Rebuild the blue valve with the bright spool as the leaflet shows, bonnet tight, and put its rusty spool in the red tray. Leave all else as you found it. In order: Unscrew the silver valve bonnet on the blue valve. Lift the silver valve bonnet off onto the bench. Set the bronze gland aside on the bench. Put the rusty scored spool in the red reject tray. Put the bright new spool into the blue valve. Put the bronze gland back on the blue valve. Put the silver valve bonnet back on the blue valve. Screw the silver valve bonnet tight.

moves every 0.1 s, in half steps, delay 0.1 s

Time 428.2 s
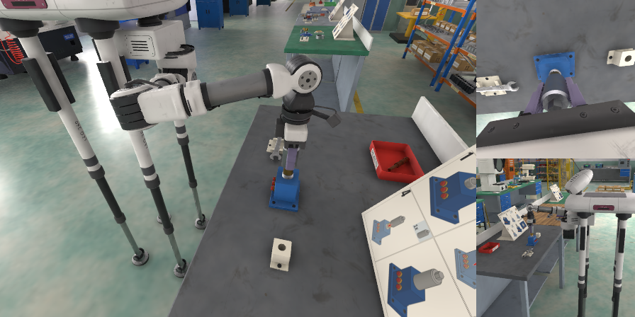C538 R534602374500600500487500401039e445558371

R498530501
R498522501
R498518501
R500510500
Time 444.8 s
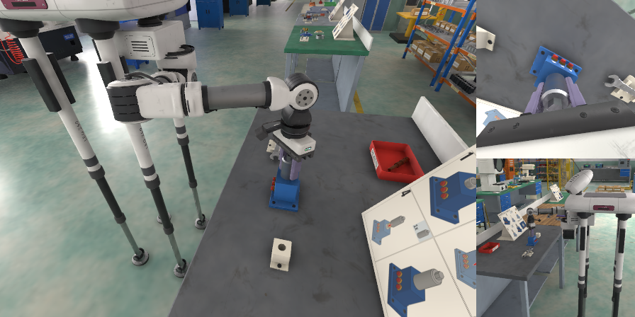C538 R535610375500600500476500597039e444552373

R497500500500624500500
R497500500500622500500
R497500500500622500500
R497500500500622500500e500476507
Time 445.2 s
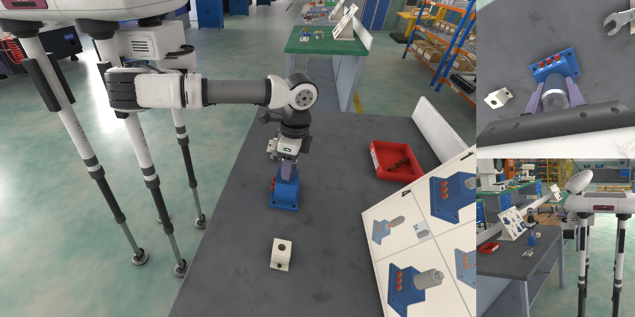C538 R535610375500600500551500586039e444547374

R497500500500622500500e499502498
R497500500500622500500
R497500500500622500500e497502500
R498500501500622500500e499506498
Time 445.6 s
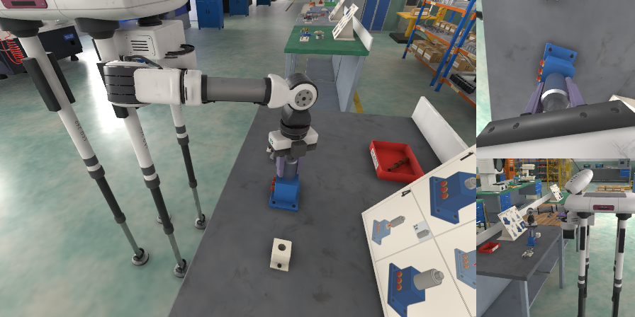C538 R535610375500600500599500515039e444545375

R498500501500622500500
R500500500500622500500
R500500500500608500500e502476509
R499500498500586500500
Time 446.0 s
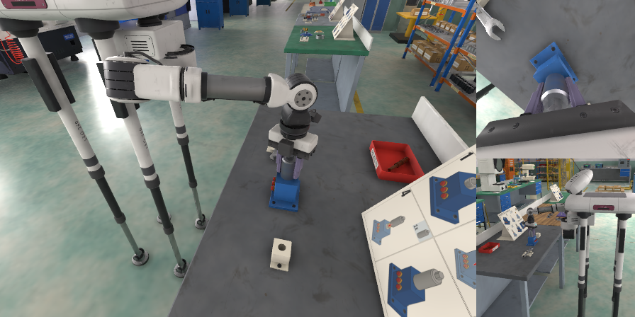C538 R535610375500600500574500433039e444543375

R500500500500556500500
R500500500500526500500
hold
hold
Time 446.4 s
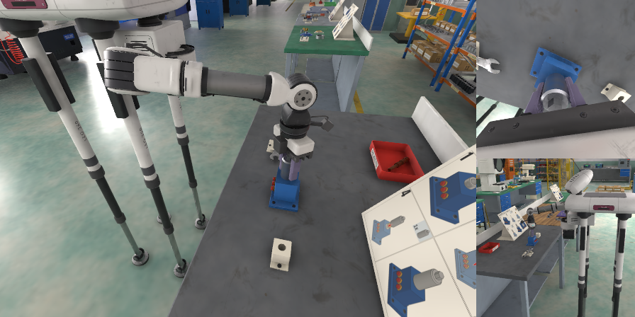C538 R535610375500600500538500408039e445540377

R499500498500500500510
hold
hold
hold
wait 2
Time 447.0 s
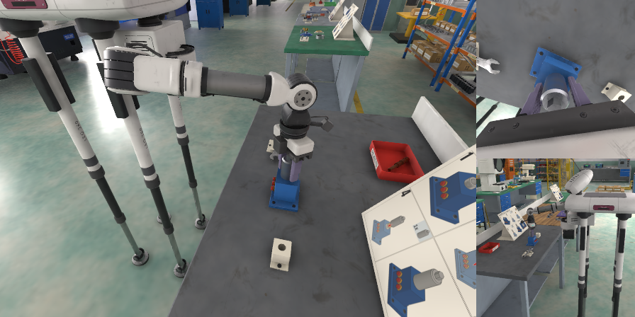C538 R534610374500600500538500408049e445540377

R501500502500496500500
R501500502500476500500
R501500502500450500500
R500500500500420500500
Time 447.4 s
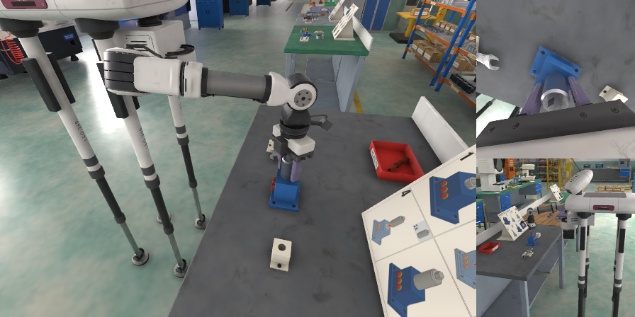C538 R535610375500600500549500413049e444540376

R500500500500398500500
R500500500500388500500
R500500500500386500500
R500500500500386500500e500532490
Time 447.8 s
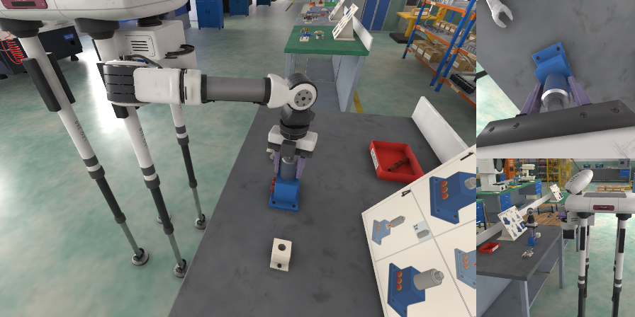C538 R534610375500600500595500468049e444545375

R500500500500386500500
R500500500500386500500
R500500500500390500500
R500500500500408500500
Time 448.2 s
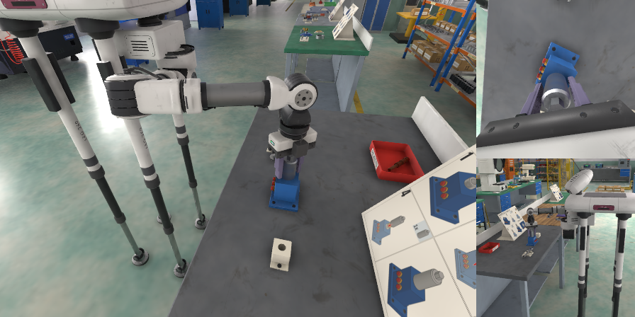C538 R534610374500600500588500548049e444551373

R501500502500432500460
R500502500500462500460
R500502500500488500460
hold
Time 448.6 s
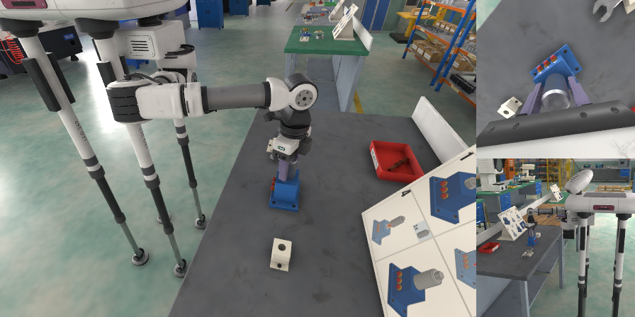C538 R535610375500600500561500580049e444554372

hold
R500500500500500500500
hold
R500500500500500500460
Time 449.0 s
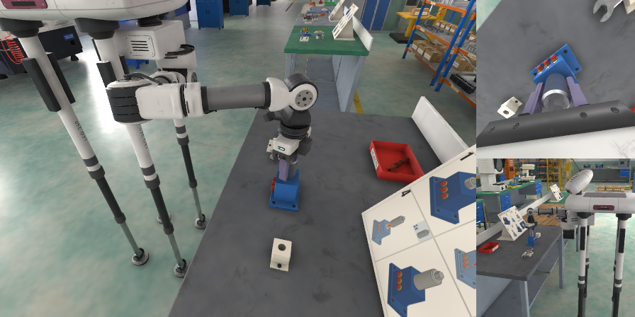C538 R535610375500600500561500579039e444554372

R499500498500500500490
R499500498500500500490
R499500498500504500490
R499500498500522500500
R499500498500546500500
R499500498500576500500
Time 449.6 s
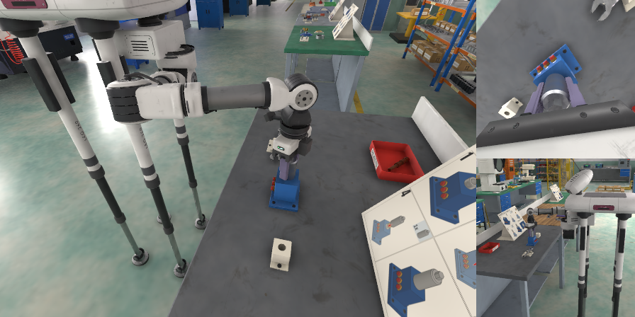C538 R535610375500600500566500576039e444554372

R499500498500598500500e498484504
R499500498500608500500
R499500498500608500500
R499500498500600500500
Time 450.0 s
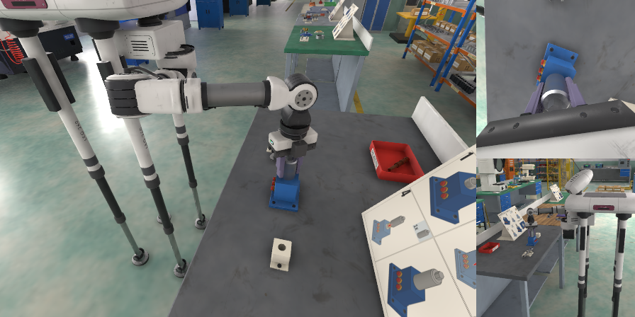C538 R535610375500600500598500522039e444551373

R499500498500590500500
R499500498500578500500
R499498498500570500500
R499498498500560500500
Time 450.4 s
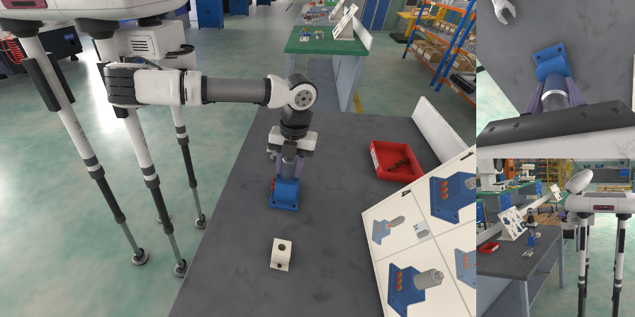C538 R535610375500600500589500454039e444545375

R499498498500552500500
R499498498500542500500
R499498498500532500500
Re497500500
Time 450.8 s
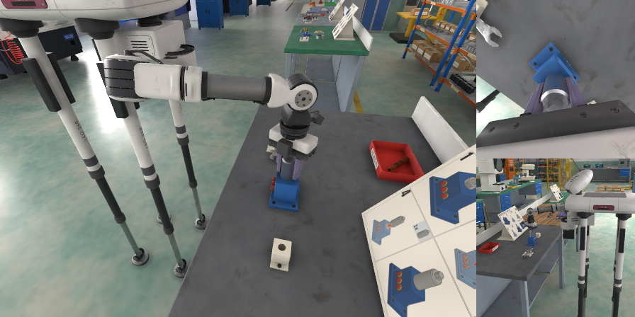C538 R535610375500600500573500432039e444543375

R500498500500514500500
hold
hold
hold
hold
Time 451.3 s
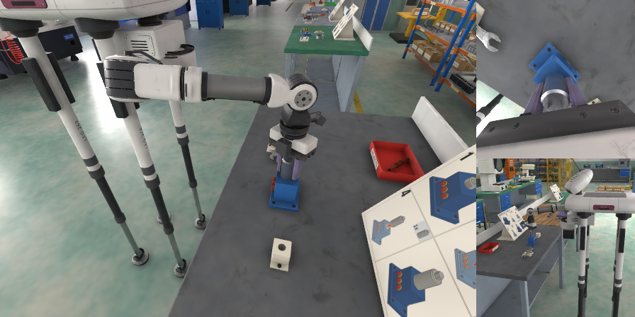C538 R535610375500600500569500428039e444543375

hold
hold
R500496500
hold
hold
R500496500500510500521
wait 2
R500500500500506500500
R500502500
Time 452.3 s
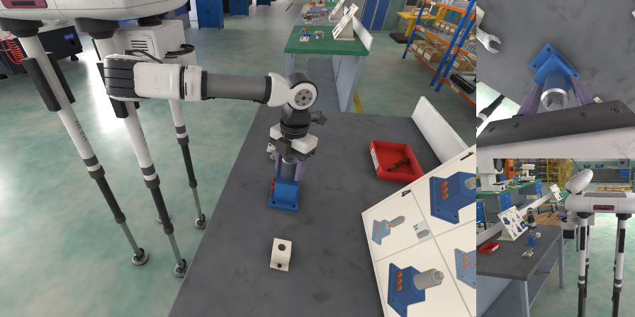C538 R535610375500600500567500426060e444543375

hold
R500492500500500500540
R500480500500500500540e497502500
R500458500500500500535e498510497
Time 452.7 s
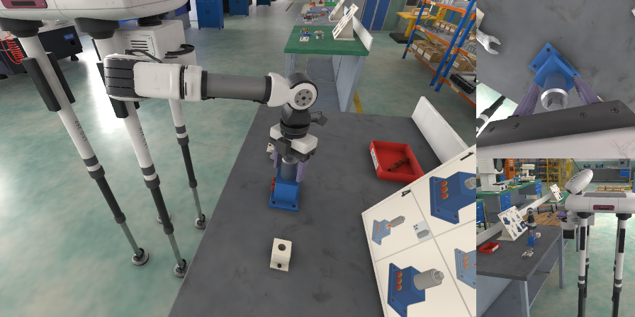C538 R535609375500600500566500425075e444543376

R500434500e497500500
R498416501
R497404500e500466513
R488408504e495486506
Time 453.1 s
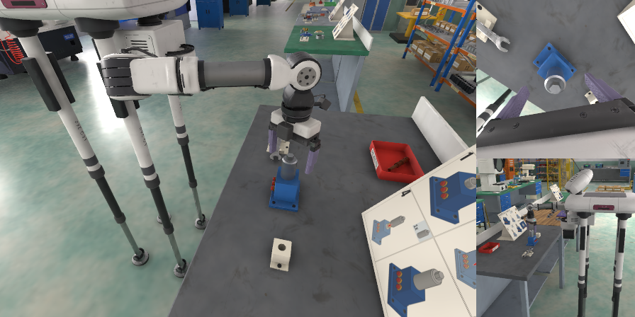C538 R534594375500600500566500425110e444539377

R470422508e478496504
R451444512e458492507
R435462517e440488514
R435478517e440492514
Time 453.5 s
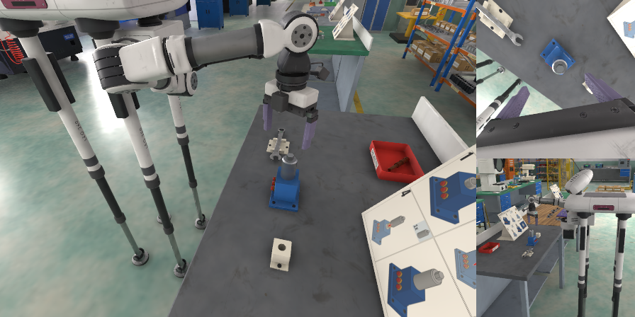C538 R529580376500600500566500425110e439538378

R450488513
R470492508
R488498504
hold
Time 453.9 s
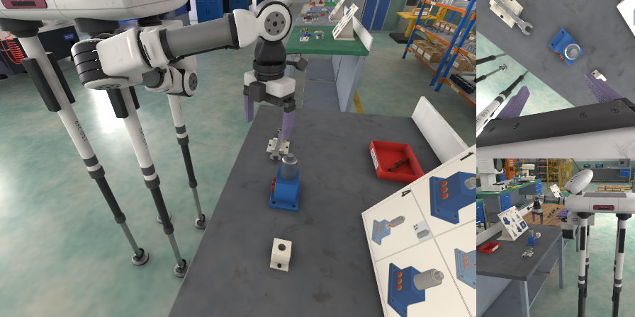C538 R518577379500600500566499425110e429537380

hold
hold
R500500500
hold
R500502500
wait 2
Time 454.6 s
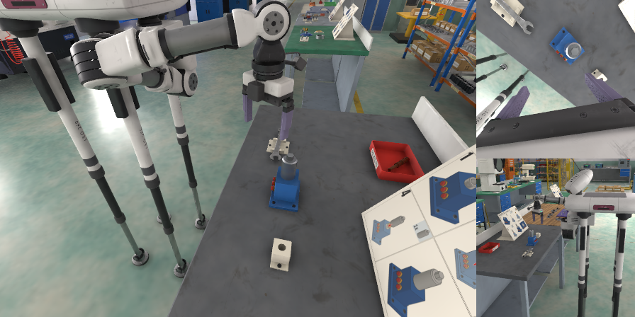C538 R518577379500600500566500425110e429537380

hold
hold
hold
hold
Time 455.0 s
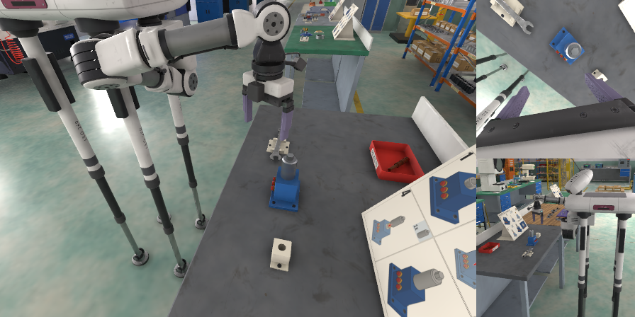C538 R518577379500600500566500425110e429537380

hold
hold
hold
hold
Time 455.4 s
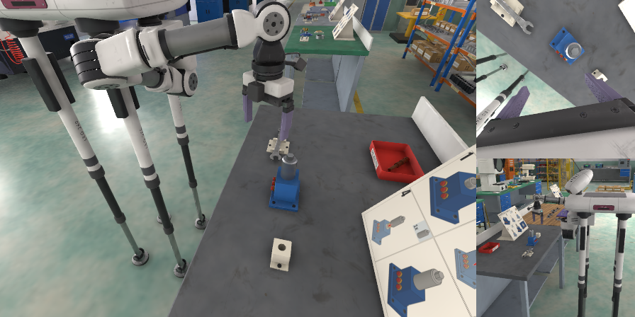C538 R518577379500600500566500425110e429537380

done
